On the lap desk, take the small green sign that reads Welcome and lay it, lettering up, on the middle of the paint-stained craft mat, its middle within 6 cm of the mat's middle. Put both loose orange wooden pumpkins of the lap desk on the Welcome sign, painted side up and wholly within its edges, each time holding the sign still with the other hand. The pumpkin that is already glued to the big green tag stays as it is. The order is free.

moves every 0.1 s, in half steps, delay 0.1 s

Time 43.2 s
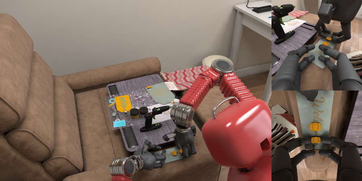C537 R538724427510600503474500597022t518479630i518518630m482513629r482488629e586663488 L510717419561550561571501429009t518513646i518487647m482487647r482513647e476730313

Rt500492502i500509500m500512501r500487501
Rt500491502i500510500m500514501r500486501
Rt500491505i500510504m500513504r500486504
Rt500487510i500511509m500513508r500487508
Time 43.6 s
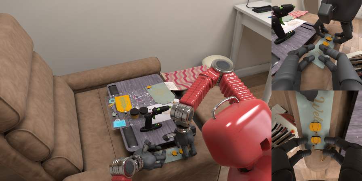C537 R538724427510599503474500597040t518471631i518527630m482525630r482475630e586663488 L510717419561550561571501429009t518513646i518487647m482487647r482513647e476730313

Rt500488509i500507507 Lm500498500
Ri500507505m500507505
Rt500490503m500508503
Rt500494501i500501500m500509503
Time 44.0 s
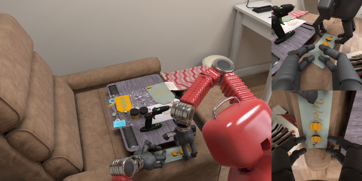C537 R538722427509600502475500597056t518465638i518537638m482532636r482462638e586663488 L510717419561550561571501429009t518513646i518487647m482487646r482513647e476730313

Rt500494500m500510503
Rt500497498m500511503
Rt500500499m500512504
Rt500502501m500511503 Lm500500501
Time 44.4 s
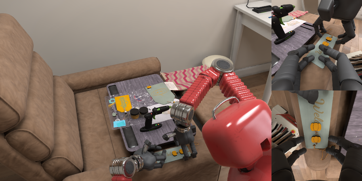C537 R538723427509600503475499597062t518460637i518538638m482535638r482462638e586663487 L510717419561550561571501429009t518513646i518487647m482486646r482513647e476730313

R504504502
R504502502i500499501m500511502e504498500
R504500502t500500501m500512501e502496498 L500500498
R502496504 L496480494
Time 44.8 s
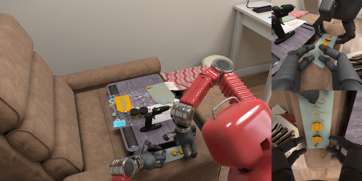C537 R538723427509600503474499597060t518462638i518539638m482536639r482462638e586662487 L510717420561549562571501429009t518513646i518487647m482487647r482513647e476730313

R502490502t500500501i500497500 L488456488
R502480500i500497500 L468444468m500501499r500499499
R500474498i500499500m500498499 L448448448
R486470494500500502500m500493499 L438456438
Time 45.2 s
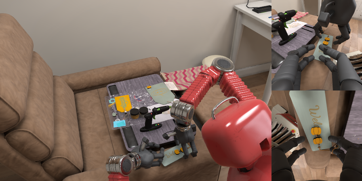C537 R538721427509600503474500597059t518462639i518537638m482546640r482462638e586661487 L506710416561550561571500429009t518513646i518487647m482487647r482514647e473726312

R472470492498500504500m500492499 L438464436
R464480488498500508500t500500499i500501500 L444470444
R462490488498500512500 L460478460
R466494490498500512500 L478486478
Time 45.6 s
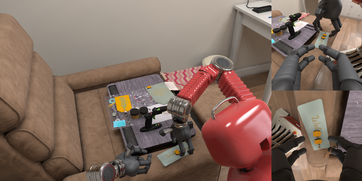C537 R533715425506600502475500597059t518463639i518537638m482539639r482462638e583658486 L493702403561550561571501429009t518513646i518487647m482487646r482513646e470721302

R474496492498500510500 L494494492
hold
R498498498
hold
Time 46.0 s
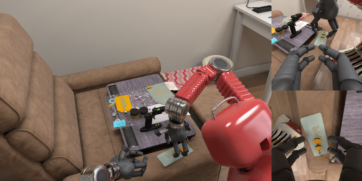C537 R527715424500600501475499597059t518462638i518538638m482538639r482462638e581658485 L490701400561550561570500429009t518513646i518487647m482487646r482513646e469720300

hold
hold
hold
R506506504500488500500
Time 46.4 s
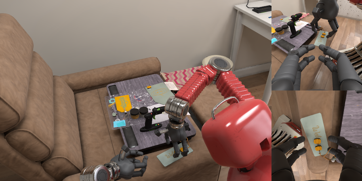C537 R527715424500600501475499597059t518462638i518538638m482538639r482462638e581658485 L490701400561550561570500429009t518513646i518487647m482487646r482513646e469720300

R512514506498476500500
R512518506498472500500e516510508
R508518504500472500500e510508506
R506520504500478500500
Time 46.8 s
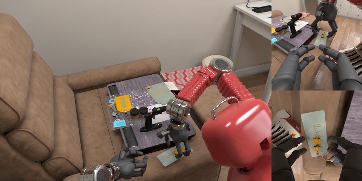C537 R529718425500600499461500592059t518462638i518538638m482538639r482462638e583660486 L490701400561550561570500429009t518513646i518487647m482487646r482513646e469720300

R506524504500488500500
R504522500500494500500
R502516500
R502508500
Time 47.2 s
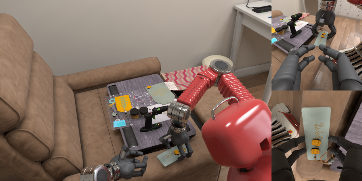C537 R529723425500600500451500587059t518462638i518538638m482538638r482462638e584663487 L490701400561550561570500429009t518513646i518487647m482487646r482513646e469720300

hold
Rt500500501
hold
Rt500501499i500498498m500498498r500502498
Rt500505494i500495493m500495493r500505493
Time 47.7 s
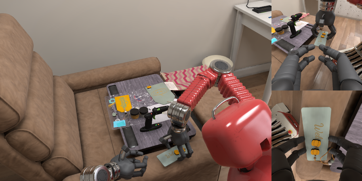C537 R529723425499600500450500587059t518462638i518538638m482538638r482462638e584664487 L490701400561550561570500429009t518513646i518487647m482487646r482513646e469720300

R502508500i500498498
Rm500499500r500501500
Rt500502502i500494500m500495500r500506500
Rt500504502i500492498m500492499r500509499
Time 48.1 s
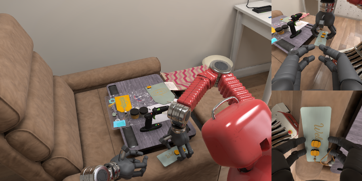C537 R530724425499600499450500587055t518465633i518536634m482536633r482464633e584664487 L490701400561550561570500429009t518513646i518487647m482487646r482513646e469720300

Ri500491498
Ri500491497m500491497r500509497
Rt500505499
hold
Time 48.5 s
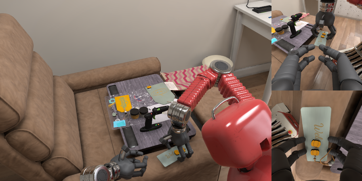C537 R530724425499600499450500587055t518464635i518536634m482536633r482464634e584664487 L490701400561550561570500429009t518513646i518487647m482487646r482513646e469720300

hold
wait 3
R500496498
R500490498
R502482500
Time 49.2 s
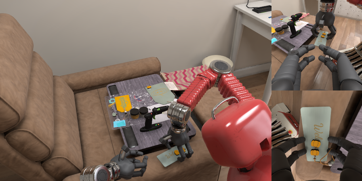C537 R529724425500600499450501587055t518464635i518535633m482535633r482464634e584664487 L490701400561550561570500429009t518513646i518487647m482487646r482513646e469720300

R502478500
R500470500
R500466500
R502478498
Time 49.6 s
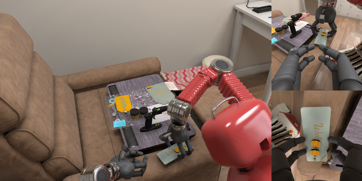C537 R529719425500600499451500587055t518464635i518535633m482535633r482464634e584662487 L490701400561550561570500429009t518513646i518487647m482487646r482513646e469720300

hold
hold
hold
R500478504
R498456512
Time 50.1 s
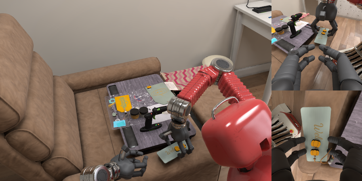C537 R530717425500600500451500587055t518464635i518535633m482535633r482464634e584661487 L490701400561550561570500429009t518513646i518487647m482487646r482513646e469720300

R498440522500498500500
R498436530500494500500e522476498
R496430542502484500500
R496426554502474500500
